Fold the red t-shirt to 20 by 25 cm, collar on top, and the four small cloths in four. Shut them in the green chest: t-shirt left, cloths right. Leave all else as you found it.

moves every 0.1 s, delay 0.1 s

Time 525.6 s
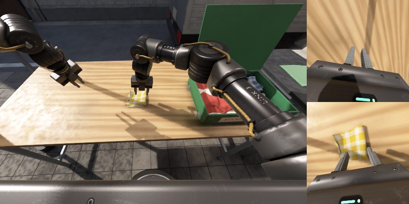C552 R482631366490599511599510505056e540551327 L401608362498596530558477578020e367523296 E500552

R503514500498500498500
R501507500
hold
hold
hold
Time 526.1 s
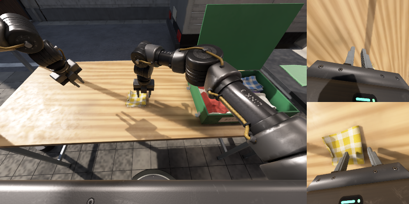C552 R484636366493599508600507505056e537554327 L401607362498596530558477578020e367523296 E500552

R500502500
R500507501
R499512501
R499513500
R499513500
R499512500
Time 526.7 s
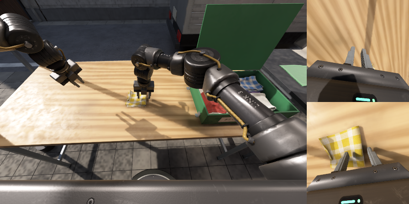C552 R484640366493599508600506505056e536557326 L401607362498596529558477578020e367523296 E500552

R499510500
R500507500
R500505500
R500504500
R500503500
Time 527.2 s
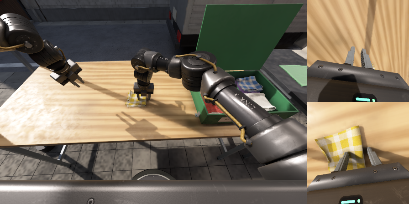C552 R484643367494599508600506505055e535559326 L401607363498595530558477578020e367523296 E500552

hold
R499503500500500501489
R497502500
R494502500500500501478
R492502500
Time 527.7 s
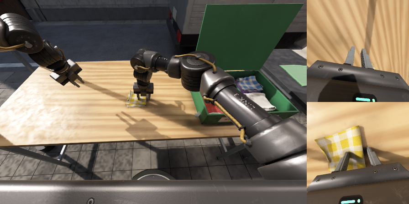C552 R483643366494599508600505505046e534559326 L401607362498596530558477578020e367523296 E500552

R492502499500500501483
R492501499
R494501500500500501490
R494502500
R494502500500500500494
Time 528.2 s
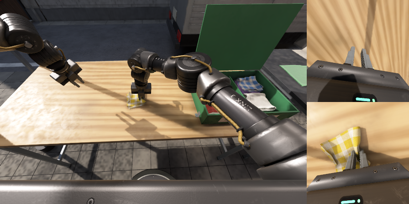C552 R480643366493599508600507505013e531559324 L401607362498596530558477578020e367523296 E500552

R494502499500500500494
R495502499
R497502500500500500495
R499502500
hold
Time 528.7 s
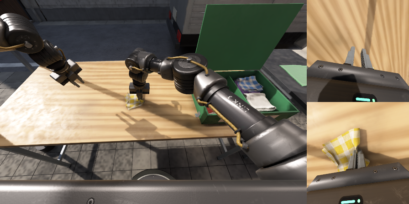C552 R478643366493599508600507505003e528559323 L401607362498596530558477578020e367523296 E500552

hold
R500493500501499500500
R501485499502497501500
R502475500503496501500
R503468499504495501500
R503462499505492500500e516472505 Le500500500
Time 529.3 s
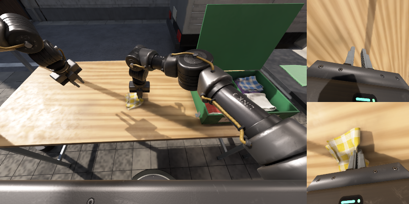C552 R478638366492599511599507508003e532556325 L401607362498596529558477578020e367523295 E500552

R504461498506489498500e513463503
R508460497507487496500e513459501
R511461496508486496500e515459500
R515463496508486496500e519461499
R517465496508486495500
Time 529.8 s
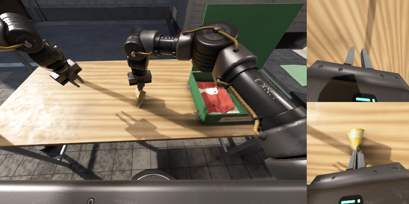C552 R481618365493598521596502527003e540538326 L401607362498596529558477578020e367523296 E500552

R518468496508486495500e520464495
R520470496508486495500e522465494
R523474496506486495500e523471495
R525477496505487495500e525476495
R529479497505488495500
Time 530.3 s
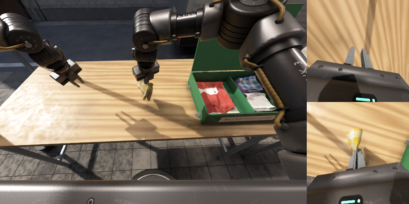C552 R491603363494594533586489550003e551521325 L401607362498596529558477578020e367523296 E500552

R533481497505488494500
R538481498505488494500
R541483497505488494500
R540486497504489495500
R538489498504490495500
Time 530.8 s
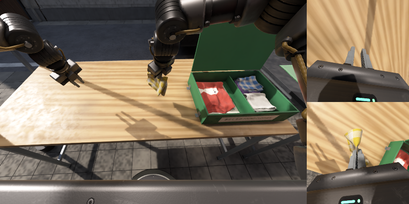C552 R508593361495592540572476565003e568511322 L401607362498596529558477578020e367523296 E500552

R530494499503492496500
R521496499502495497500e520494494
R510498499
R503499500
hold
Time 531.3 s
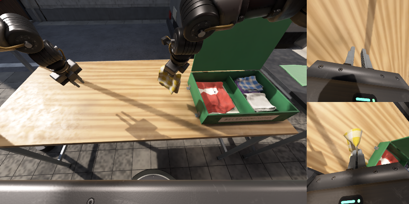C552 R521589361495590544562469572003e581508318 L401607362498596530558477578020e367523296 E500552

R500500500500499500500
hold
hold
hold
hold
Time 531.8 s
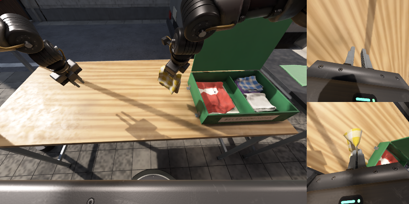C552 R521589361495590543562469572003e581508318 L401607362498596529558477578020e367523296 E500552

hold
hold
hold
hold
hold
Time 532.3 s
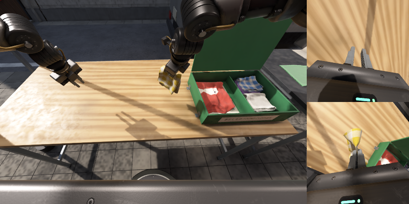C552 R521589361495590543562469572003e581508318 L401607362498596530558477578020e367523296 E500552

hold
hold
hold
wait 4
R508498499501498499500
R518497498502496498500
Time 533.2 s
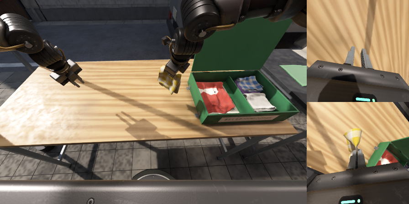C552 R521589361495590543562469572003e581508318 L401607362498596530558477578020e367523296 E500552

R531495496503494496500
R539494495503493495500
R544493495503491494500e538495483
R547494495504490493500e541496480
R548494494505490493500
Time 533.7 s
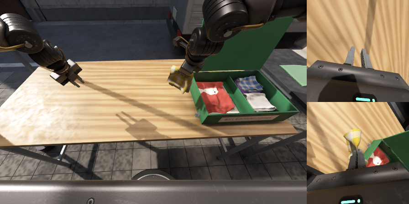C552 R536587359496588547551461577003e595507314 L401607362498596529558477578020e367523296 E500552

R548496493504491493500
R548497493504491494500
R548499493503491494500
R549500493503492495500
R549500493502493495500e543513468
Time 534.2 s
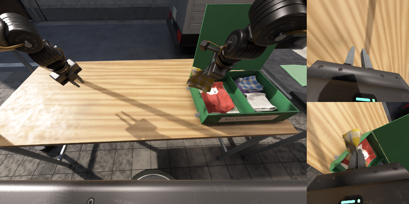C552 R561585356497585553533451581003e618510302 L401607362498596529558477578020e367523295 E500552

R548501492502493495500e542515465
R547501492502493495500e539518464
R547502492501493496500e537522462
R548501492501493496500
R549501492502493496500
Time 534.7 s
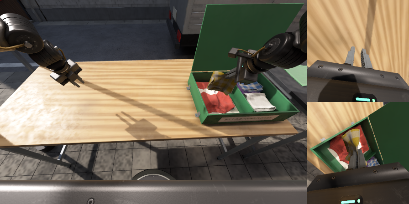C552 R585586352496583555518446582003e639519284 L401607362498596529558477578020e367523296 E500552

R548502492502494495500
R547502492501494496500
R548502491501495497500
R548503491500496498500
R549505491499497499500
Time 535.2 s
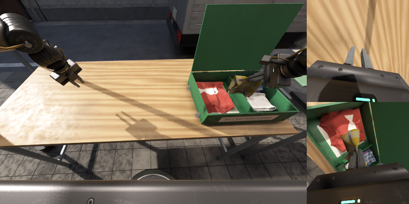C552 R610586348495582557506444582003e653533264 L401607362498596529558477578020e367523295 E500552

R549506491499498499500
R549508491499498499500
R547509490499497499500
R545511490499497499500
R542514490497498500500
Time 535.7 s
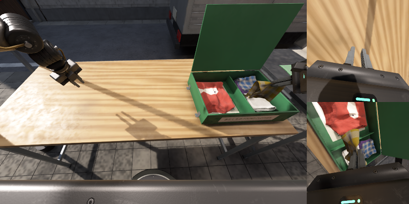C552 R635590343493583555501445584003e658545249 L401607362498596530558477578020e367523296 E500552

R539517490495499501500
R534522491494499502500
R528525491494499502500
R520521493495500501500
R513515495496500501500
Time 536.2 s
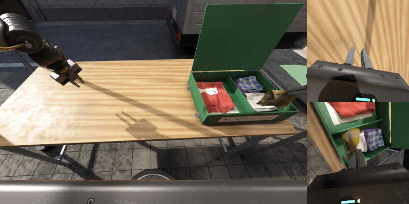C552 R653600338489587548500452588003e659549246 L401607362498596530558477578020e367523295 E500552

R506508497
R502503499
hold
hold
hold
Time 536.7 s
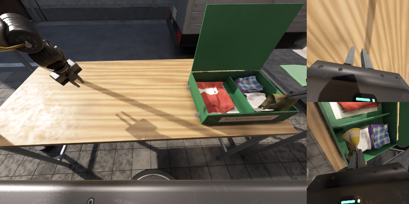C552 R657604337488589545500455589003e659549246 L401607362498596530558477578020e367523296 E500552

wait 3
R500503499499500500500
R500508498498500500500
R501513498497500501500
R501515499496500501500
R500516503495500501500
R499516507495499500500
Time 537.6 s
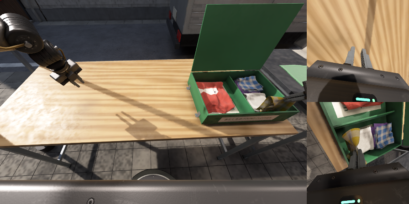C552 R657608337487590541501458591003e659549248 L401607362498596530558477578020e367523296 E500552

R499515511495499499500
R499513512495499499500
R500511514496500500500
R500510515496500500500
R499510516496500500500
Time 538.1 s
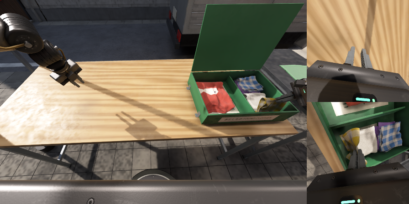C552 R657616342487593533500466594003e656545259 L401607362498596530558477578020e367523296 E500552

R499510516496499499500
R499511515496499499500
R499511514496499499500
R499510512496500499500
R499509511497500498500
